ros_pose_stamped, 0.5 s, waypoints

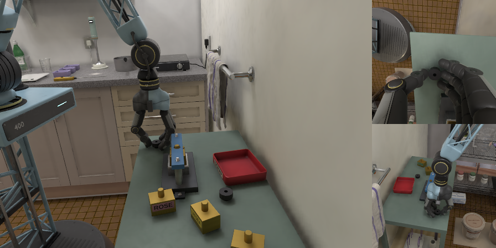R 545 80 27, 0 0 -100, 97 25 0, 29, tips 0 -25 176, 30 19 177, 0 27 179, -30 19 178. Camera 819 -663 403, -21 90 -38, 98 20 -5
pose: {position: {x: 0.5449, y: 0.0801, z: 0.0265}, orientation: {x: 0.612, y: 0.791, z: 0.000, w: 0.000}}
gripper: {position: 0.0286}
thumb: {thumb_x: 0.0000, thumb_y: -0.0253, thumb_z: 0.1762}
index: {index_x: 0.0303, index_y: 0.0186, index_z: 0.1773}
middle: {middle_x: 0.0000, middle_y: 0.0266, middle_z: 0.1785}
ring: {ring_x: -0.0303, ring_y: 0.0195, ring_z: 0.1776}

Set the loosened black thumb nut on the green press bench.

pose: {position: {x: 0.5450, y: 0.0803, z: 0.0436}, orientation: {x: 0.609, y: 0.793, z: 0.000, w: 0.000}}
gripper: {position: 0.0437}
thumb: {thumb_x: 0.0000, thumb_y: -0.0343, thumb_z: 0.1752}
index: {index_x: 0.0303, index_y: 0.0301, index_z: 0.1773}
middle: {middle_x: 0.0000, middle_y: 0.0346, middle_z: 0.1776}
ring: {ring_x: -0.0303, ring_y: 0.0310, ring_z: 0.1777}
